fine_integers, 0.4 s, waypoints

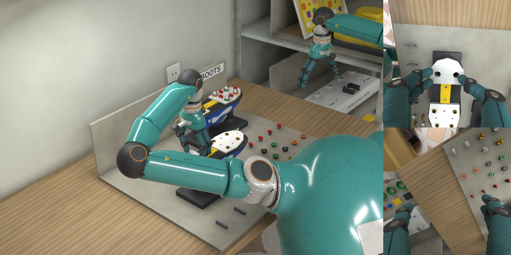R 542 -275 217, 0 0 -100, 0 100 0, 126, tips 0 -75 146, 12 74 147, -12 74 147. L 349 302 189, 0 0 -100, 91 41 1, 47, tips 0 29 145, 12 -35 146, -12 -34 147. Base. Camera -942 798 1076, 81 -31 -50, -38 -92 -5
54223,-27531,21707,3,31403,5,12610,0,-7488,14559,1151,7362,14674,-1152,7362,14675,34868,30190,18900,17102,26341,84,4675,0,2936,14527,1152,-3457,14643,-1152,-3441,14667,0,0,0

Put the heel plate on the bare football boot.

54245,-27547,21699,1,31402,0,12610,0,-7487,14560,1152,7360,14675,-1151,7360,14675,34786,30146,18282,17141,26375,79,3181,0,2173,14351,1152,-2901,14575,-1152,-2854,14595,-12,6,0
